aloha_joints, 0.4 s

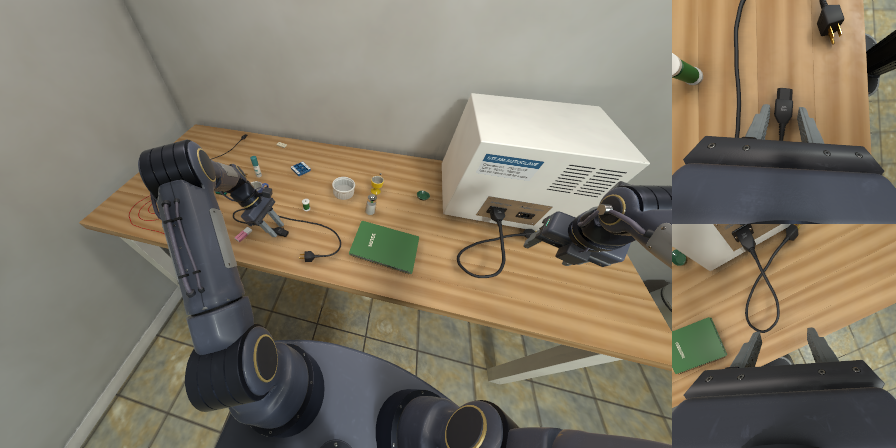R joints 24 3 19 105 148 -51 26, 452 -340 246, 35 -12 -93, -33 -95 0, 66. L joints 24 46 -14 76 19 68 43, 481 373 23, -3 -50 -86, -100 6 0, 40. Torso joints 529. Base. Camera 45 23 697, 60 18 -78, 29 -96 0
[0.422, 0.804, -0.251, 1.327, 0.331, 1.179, 0.755, 0.36, 0.420, 0.055, 0.332, 1.839, 2.582, -0.892, 0.453, 0.60, 0.529, 0.000, 0.000, 0.000]

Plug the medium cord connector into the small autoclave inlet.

[0.426, 0.817, -0.250, 1.324, 0.333, 1.170, 0.750, 0.00, 0.420, 0.055, 0.332, 1.839, 2.582, -0.892, 0.453, 0.60, 0.529, 0.000, 0.000, 0.000]
